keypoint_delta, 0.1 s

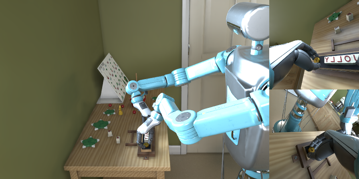R 23 679 1108, 1 100 0, 51 0 -86, 21, tips 15 27 125, 25 62 126, 6 63 126. L 8 678 949, 0 100 1, 87 0 50, 21, tips 15 -27 125, 24 -63 126, 6 -63 126. Base. Camera 729, -3 38 92, 100 7 0

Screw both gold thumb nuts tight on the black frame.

R500501500512500489486500514t501513497i499498498m500496498 L500501500486500487513500513t501487497i499504498m500502499 B500500500
